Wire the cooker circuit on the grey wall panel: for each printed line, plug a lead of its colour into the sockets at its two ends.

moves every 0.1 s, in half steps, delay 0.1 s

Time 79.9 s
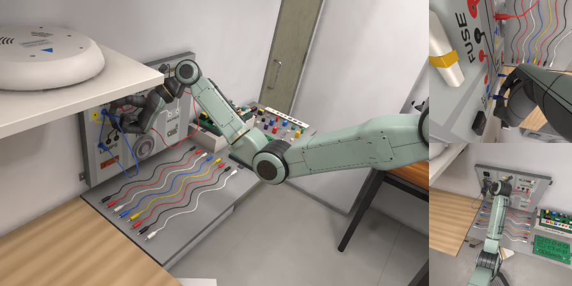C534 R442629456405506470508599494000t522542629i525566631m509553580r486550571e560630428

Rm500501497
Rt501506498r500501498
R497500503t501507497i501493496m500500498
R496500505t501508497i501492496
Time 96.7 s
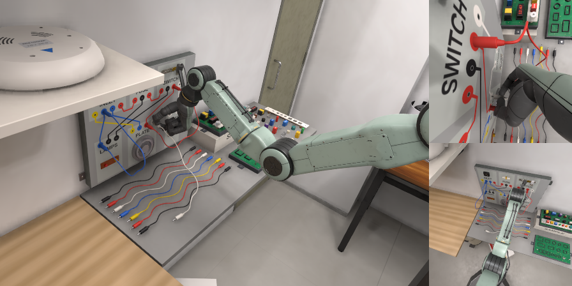C534 R471657496419557488547576544000t521543628i526567631m508554576r486551567e566632434

R494500505i503476482
R494502505t506524485i505475481r500500499
R494500506t506524486
R491502508i506475481m500500499
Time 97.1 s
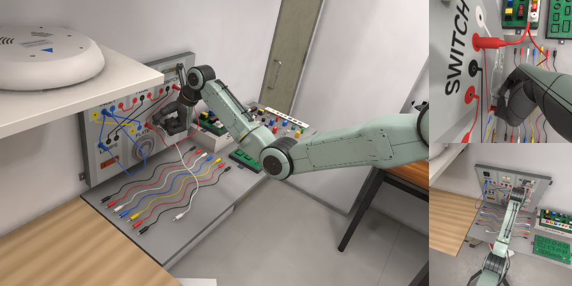C534 R470657497419557488547576544000t520543628i524567632m508554576r486551568e565631434

R489502509
R488502511
R488500511
R486500512
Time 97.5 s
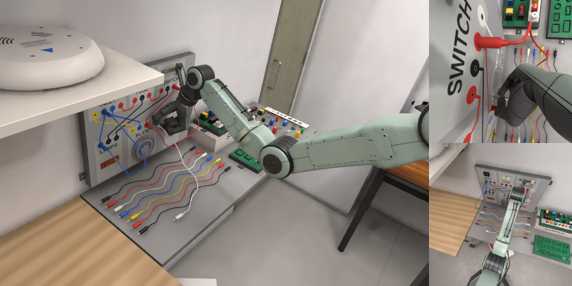C534 R470657497419557488547576544000t519544628i524567632m508554575r486551567e565630434

R483500514
R483500515
R485500514
R496500505
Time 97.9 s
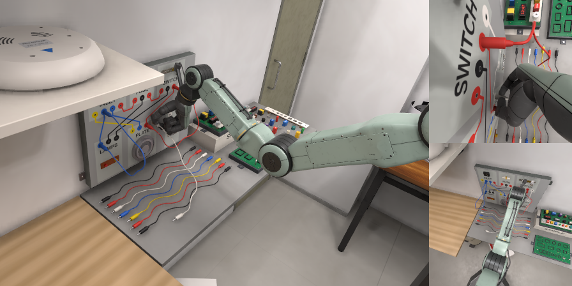C534 R468657498419557488547576544000t519544628i524567632m508554575r486551567e564629435

R502500501
hold
R502500501
hold
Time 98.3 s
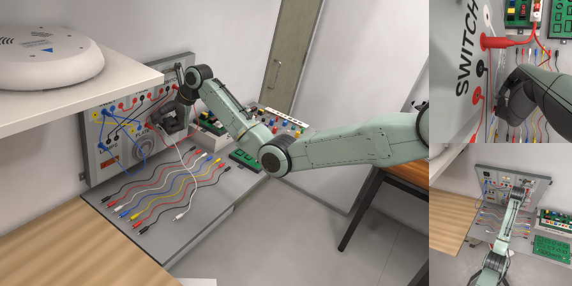C534 R469657498419557488547576544000t519544628i524567632m508554575r486551567e564630435

Rt506523486i505477483r500501500
Rt504516491i504483489
R504498501t501506498i501494497r500500499
R508496502t500499500i500501500r500499500
R520486502
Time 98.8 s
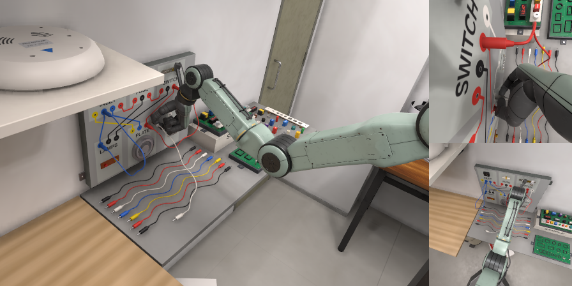C534 R469657498419557488547576544000t519543629i524567632m508554575r486552567e564630435

R535474501499500502500t500499500i500501500
R541452490491502510500t500499500i500501500m500500501r500500501
R538436472479504519500t501495500i499506499m500499506r500498506
R522422450468502528500t502492501i499509499m500499507r500499506
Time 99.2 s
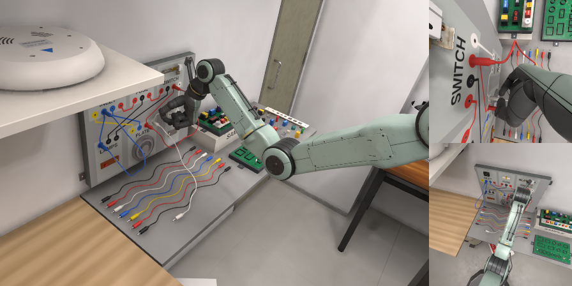C534 R476648497416552487544581540000t520542629i524569632m508554576r486551568e568632435

R507416431461498536500t502494500i499507499m500500507r500499507
R506418422463492537500t502498500m500500507r500499506
R513426420475482532500m500499506r500499505
R529456427506470527500m500499504r500499503
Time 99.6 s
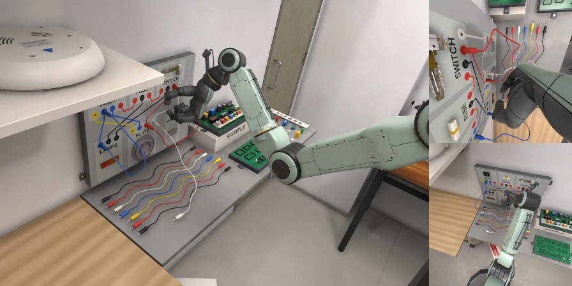C534 R479629481407526475522596518010t522536629i523577631m508553586r487549577e574636436

R544486439536462524500r500500502
R550500440550460522500m500500501
R550502440554460521500
R550502440555462519500
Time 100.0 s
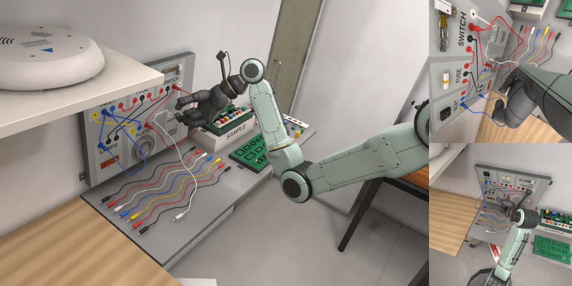C534 R489626466413520455497589546010t522536629i523577631m508552589r487549579e583646429

R548500440555466517500
R548502442556466515500
R545510445557466512500
R533532456555462507500
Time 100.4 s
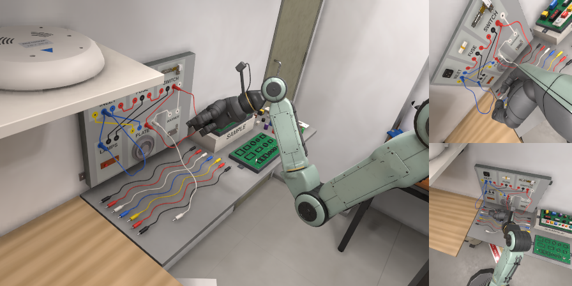C534 R501627453423531444470559575010t522536629i523577631m508552589r487549580e594656418

R518558468551460499500
R506580481545458495500
R500592487544454493500
R499596489543454490500
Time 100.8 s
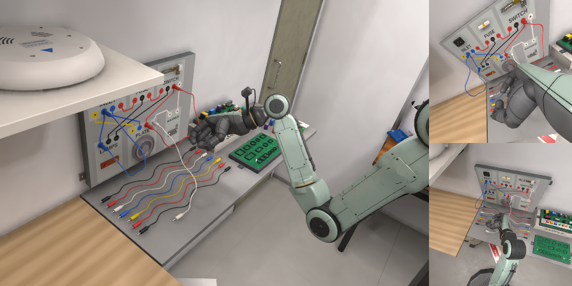C534 R506642446442554439445529578010t522536629i523577631m508552589r487549580e602660409

R498596487542454492500
R498594485542454494500
R499594483542454494500
R500594485541454496500
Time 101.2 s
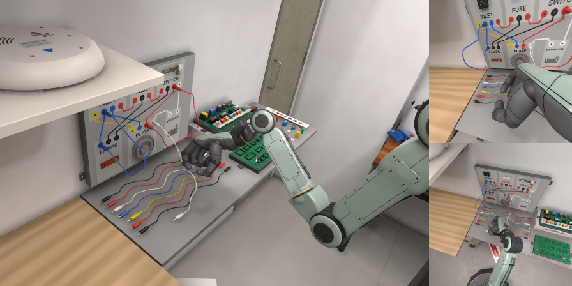C534 R506664443467576444420510560010t522536629i523577631m508552589r487549580e604661406

R500592487537458497500
R500578492521474498500
R501562496509490499500
R502540501
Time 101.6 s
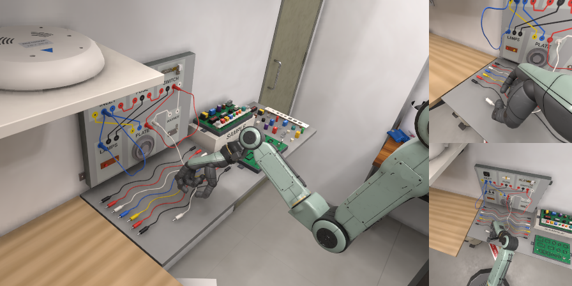C534 R507684442481587454408500538010t522536629i523577631m508552589r487549580e605662403

R502522501
hold
R500502500
hold
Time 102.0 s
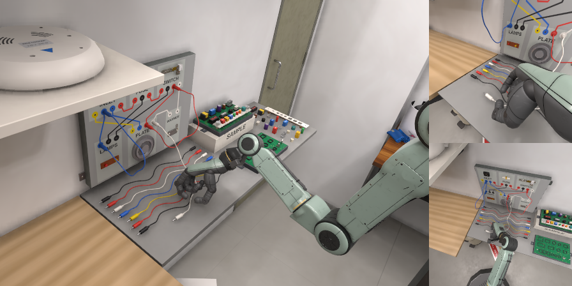C534 R507688442482587455408500538010t522536629i523577631m508552589r487549580e607663402

hold
R490512491500516500500
R481526481500530500500
R479532474502534501500
R481532475502534501500
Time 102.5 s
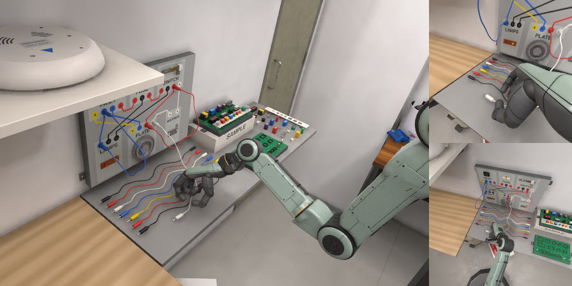C534 R505691440477587457412501548010t522536629i523577631m508552589r487549580e609664398

R483534480501530503500
R486534485501524503500
R492526491
R497518497500504500500
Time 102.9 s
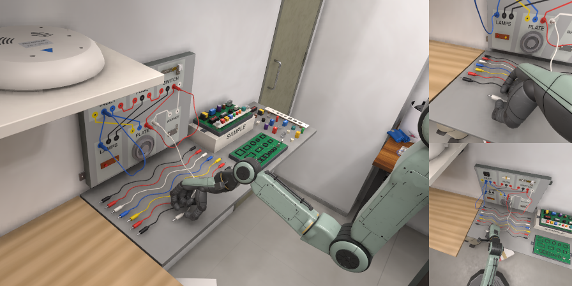C534 R501699436467587464426500567010t522536629i523577631m508552589r487549580e615665391

hold
hold
hold
R503502497t500503500i501496500
R506502495t500504500i501495500
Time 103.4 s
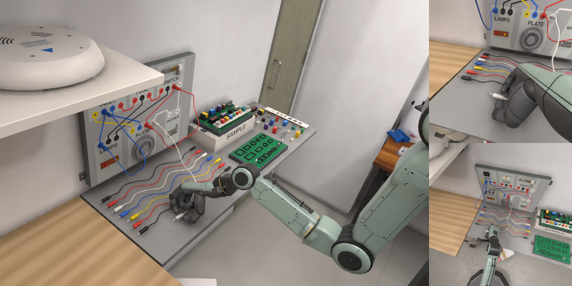C534 R500701435467587465427500568009t523536629i523577631m508552589r487549580e615665390

R505502497i501495500
R503502499i500495500
Ri500495500
Rt499502501i500495500
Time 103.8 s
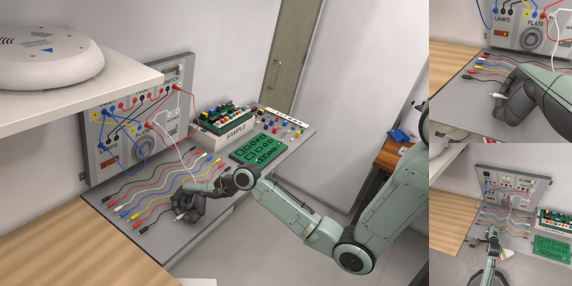C534 R501701435467587465427499568002t523540628i524571631m508552589r487549580e616665390

Rt499503500i501495500
Rt499500500i500498499
R499498502t500504498i501496497m500500499r500500499
R502474507496504501500t500506497i501493496m500500496r500500496
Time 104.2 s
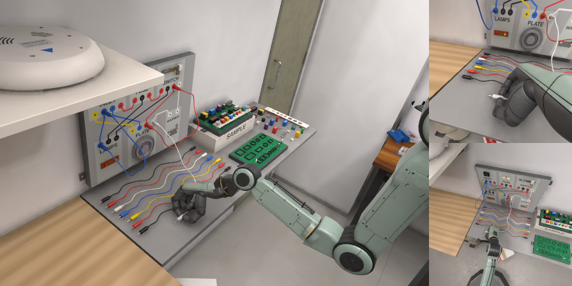C534 R501701435467587465427499568000t523541629i525567632m508552589r487549580e616665390

R507446517489512501500i501494497
R518436541476528503500t500504499i501496499m500500496r500500496
R528438563464542508500t500503499i501497499m500500496r500500497
R533440575458550508500t500504498m500500496r500500497
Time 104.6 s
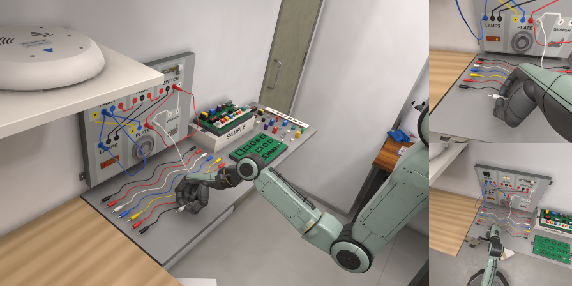C534 R503691439462583461435506576000t523541629i525566631m508552585r487549575e615665391

R535442576458552508500t500505498i500496498m500500496r500501497
R535442574457552510500m500500496r500501497
R534442573457552510500t501506497i501495497r500501497
R532442573458552508500i501494497m500501497r500501497
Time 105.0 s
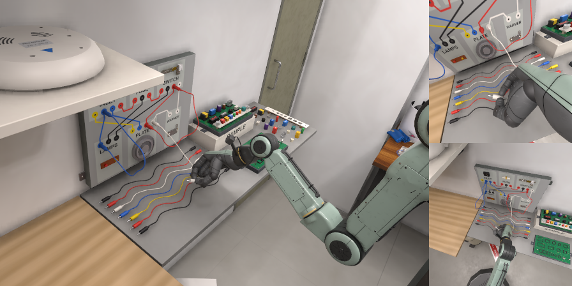C534 R509677456440566455467531589000t522541629i525566631m508552579r487550571e613664396

R525444575458552508500
R511452577455550505500m500501498r500501498
R494460580451546501500m500501499r500501499
R474470582448542498500
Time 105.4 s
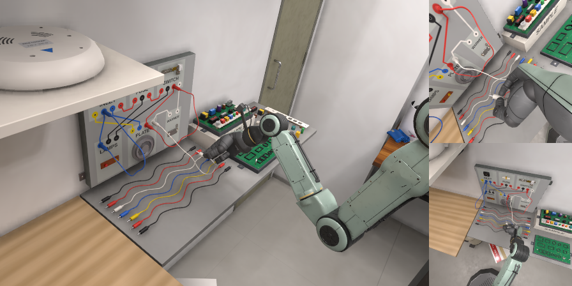C534 R513665473420548464500560580000t523541629i525566631m508553576r486551568e607662406

R462478582445540495500
R454482580449536490500
R451482577454534488500
R446486571465526491500
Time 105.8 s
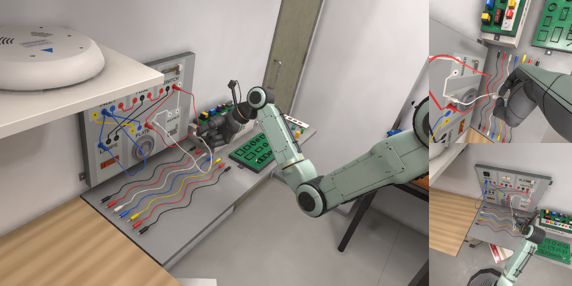C534 R505659491412539472523586546000t523541629i525566631m508554576r486551568e594652427

R440492563479516493500
R444496552491508495500
R449498543
R466502529
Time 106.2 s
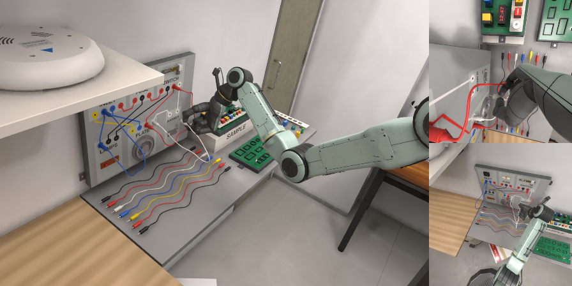C534 R492657505411539477533591525000t523541629i525566631m508554576r486551568e582637442

R480500517
R492500506t500506498
Rt500504498i501496498
Rt500503499i501497499m500499502r500500501
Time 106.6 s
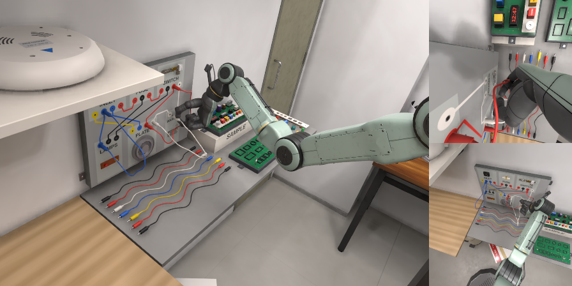C534 R486657510411540477534591525000t523541629i525566631m508554576r486551568e578632445

R500500500m500499503r500499502
Rm500499503r500499503
Rm500500503
hold
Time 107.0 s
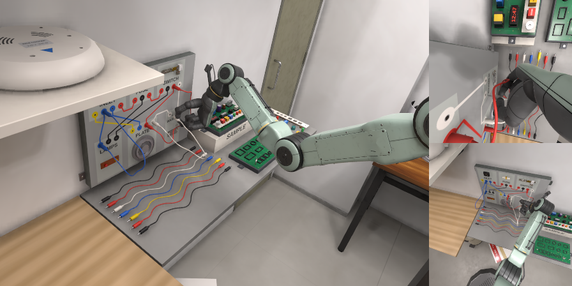C534 R486657510411540478534591526000t523541629i525566631m508553579r487550570e578632445

hold
R496504501
R491506503
R490504505
